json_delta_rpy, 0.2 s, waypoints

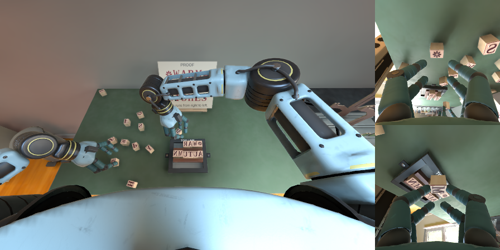R 357 32 106, -20 -33 -92, 85 -53 1, 25, tips 19 -19 131, 19 23 131, -19 13 129, -19 -13 128. L 256 314 72, 9 -38 -92, 98 22 0, 39, tips 18 28 131, 19 -27 131, -19 -27 131, -19 28 131. Base. Head 0 60. Camera 119 2 586, 50 0 -87, 0 -100 0

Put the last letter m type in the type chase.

{"right": {"position": {"x": -13.8, "y": -9.5, "z": -5.4}, "rotation": {"roll": 0.1, "pitch": 0.6, "yaw": 23.5}, "grip": 0.10, "thumb": {"thumb_x": 0.0, "thumb_y": 4.9, "thumb_z": -2.1}, "index": {"index_x": 0.0, "index_y": -9.0, "index_z": -3.0}, "middle": {"middle_x": 0.0, "middle_y": -0.1, "middle_z": 0.0}, "ring": {"ring_x": 0.0, "ring_y": -0.6, "ring_z": 0.5}}, "left": {"position": {"x": 0.1, "y": 0.1, "z": 0.0}, "thumb": {"thumb_x": 0.0, "thumb_y": -0.5, "thumb_z": 0.0}, "index": {"index_x": 0.0, "index_y": -0.1, "index_z": -0.1}, "middle": {"middle_x": 0.0, "middle_y": -0.2, "middle_z": 0.1}, "ring": {"ring_x": 0.0, "ring_y": -0.8, "ring_z": 0.1}}, "base": {"forward": 0.0, "left": -0.1, "turn_left": 0.0}, "head": {"pan": 0.1, "tilt": 0.0}}
